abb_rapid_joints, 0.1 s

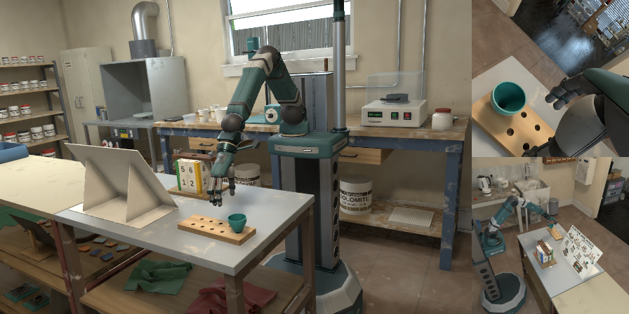R joints -5 38 92 13 1, 704 67 934, 0 1 -100, 100 6 0, 72, tips 15 4 125, 24 90 126, 6 90 125. Torso joints 612. Base. Camera 1557 727 1346, -79 -56 -26, -56 83 -8
MoveAbsJ [-4.6,37.9,91.9,13.3,1.3], vmax, fine, tool0;
g_MoveTo 71.6;
Set_thumb [15.1,3.6,124.7];
Set_index [24.2,90.1,125.5];
Set_middle [6.2,90.2,125.2];
Set_torso [612.1];
Set_base [0.0,0.0,0.0];

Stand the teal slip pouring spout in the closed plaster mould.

MoveAbsJ [-8.2,42.7,85.4,15.0,-1.5], vmax, fine, tool0;
g_MoveTo 73.3;
Set_thumb [15.1,3.1,124.7];
Set_index [24.2,90.3,125.5];
Set_middle [6.1,90.4,125.1];
